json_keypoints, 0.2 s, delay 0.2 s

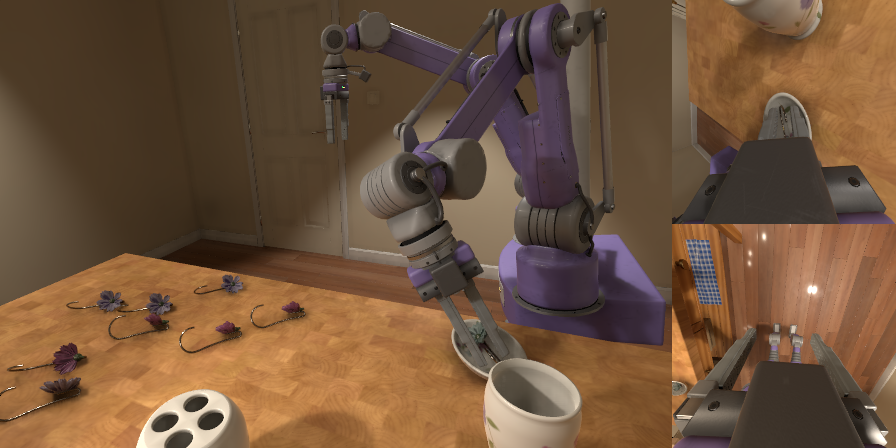R 471 53 250, 0 0 -100, 0 -100 0, 80. L 43 568 39, -52 4 -85, 80 37 -47, 18. Camera 44 997 350, 41 -85 -32, -91 -41 -5
{"right": {"points": [471.3, 53.5, 369.8, 471.4, 103.5, 249.8, 471.4, 3.5, 249.8]}, "left": {"points": [105.5, 563.4, 141.6, 58.2, 575.2, 30.3, 27.8, 560.9, 48.2]}}

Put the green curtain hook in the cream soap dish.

{"left": {"points": [115.5, 563.3, 160.8, 68.3, 575.1, 49.5, 37.8, 560.8, 67.4]}}
